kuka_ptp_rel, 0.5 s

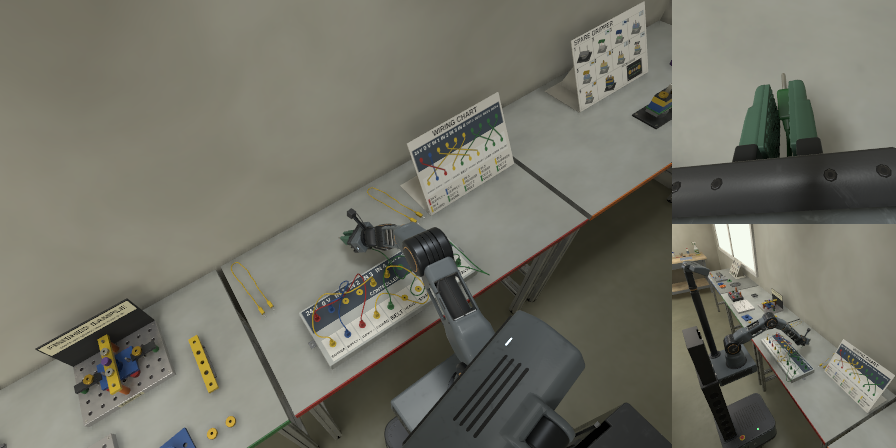R joints 10 59 83 107 33 47, 710 -13 74, 72 41 -56, 48 -87 -2, 12. Torso joints 581. Base. Camera -36 318 1287, 55 -22 -81, -54 -83 -13

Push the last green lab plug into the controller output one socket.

PTP_REL {A1 1.00, A2 -9.17, A3 4.33, A4 -36.77, A5 -5.24, A6 38.54}
GRIP(0.0)
